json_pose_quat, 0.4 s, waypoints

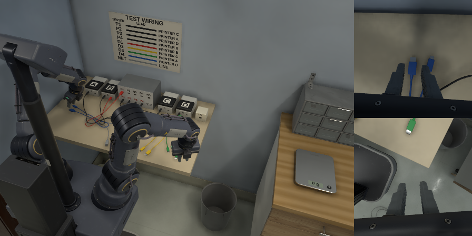R 274 -384 135, 18 10 -98, 49 -87 0, 22. L 517 344 55, 3 42 -91, 100 -8 0, 26. Base. Camera -548 -595 1116, 72 21 -66, 31 -95 3
{"right": {"position": [0.274, -0.384, 0.135], "rotation": [0.028, -0.962, -0.254, -0.099], "gripper": 0.022}, "left": {"position": [0.517, 0.344, 0.055], "rotation": [0.147, -0.718, -0.662, -0.159], "gripper": 0.026}, "base": [0.000, 0.000, 0.000]}

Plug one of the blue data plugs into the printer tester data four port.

{"left": {"position": [0.517, 0.344, 0.013], "rotation": [0.148, -0.718, -0.661, -0.159]}}
